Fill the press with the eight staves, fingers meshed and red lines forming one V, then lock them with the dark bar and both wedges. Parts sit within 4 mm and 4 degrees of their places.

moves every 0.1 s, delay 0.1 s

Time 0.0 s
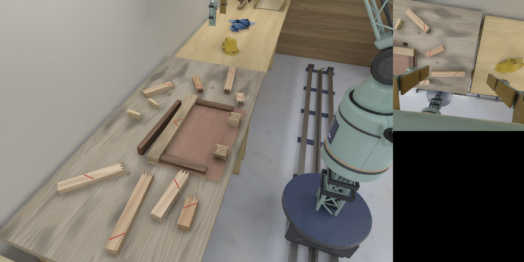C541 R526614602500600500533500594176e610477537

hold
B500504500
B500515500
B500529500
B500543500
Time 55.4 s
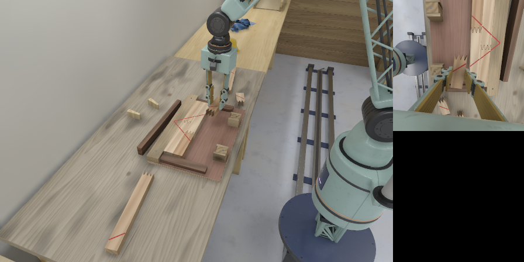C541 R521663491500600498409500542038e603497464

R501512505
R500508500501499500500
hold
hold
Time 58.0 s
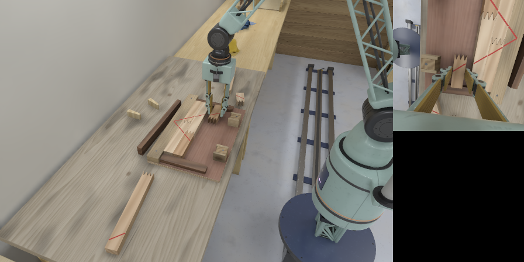C541 R522677496500600500406500533044e594503469

R503475509500500500521
R508476523500499499500
R512483539500498499500
R515491552500498500500
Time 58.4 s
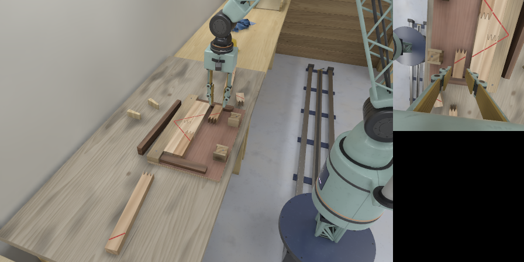C541 R524667502499600500405500532054e601499469

R518496558500498500500
R518500560501497499500
R518501560501497499500
R519501560502498499500
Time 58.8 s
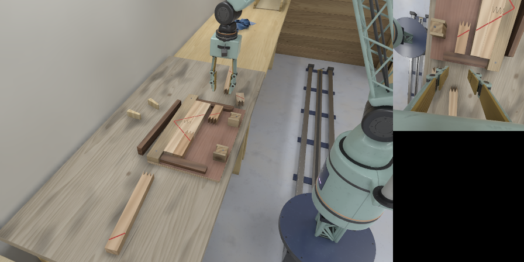C541 R531665526500600498404500529065e605500480

R519502561502498499500
R519503560502497499500
R519503560
R518504560503498500500
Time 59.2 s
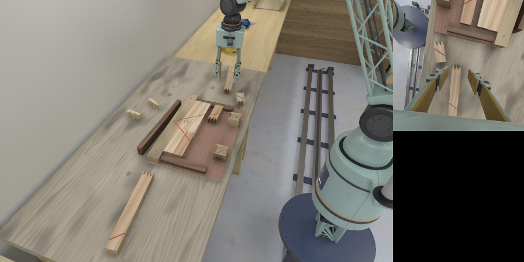C541 R539665552500600498403500525065e606503493

R517506558503497500500
R516509550
R512512540502498499500
R507513523
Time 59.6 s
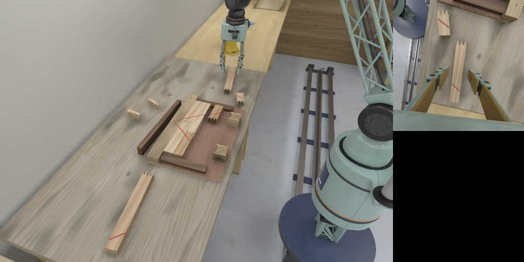C541 R545667572499600498402500522065e608508507

R502512510
R500508501
hold
R500501500
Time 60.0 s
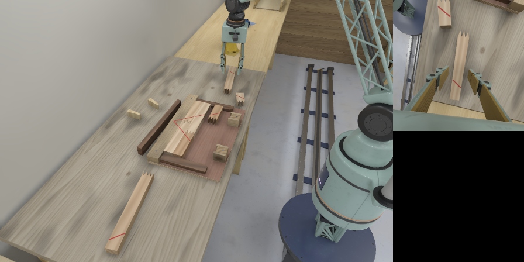C541 R546672578500600499402500521065e607512512

hold
hold
hold
R500504500
R500508500
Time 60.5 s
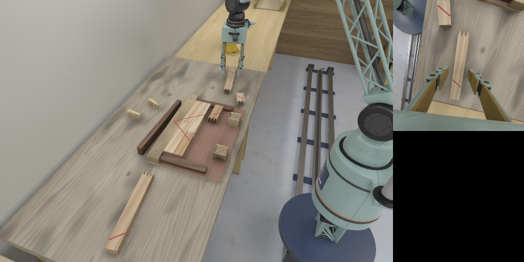C541 R546672578500600500402500521065e606511511

R499515500
R499519500
R499517500
R500511499
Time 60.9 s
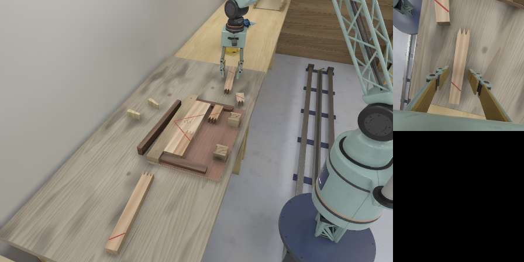C541 R546679578500600499402500521065e604514514

R500505499
R500502500
hold
R500499500501500500460
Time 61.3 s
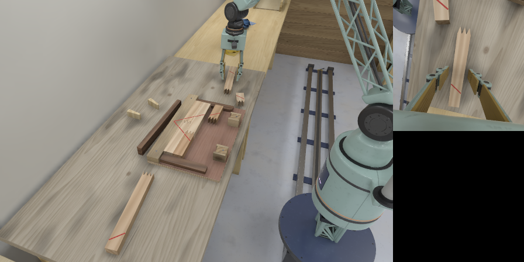C541 R546681578500600500402500521065e603515515

R500500500500500500460
R500500500500500500460
R500501501
R500500500500500500460
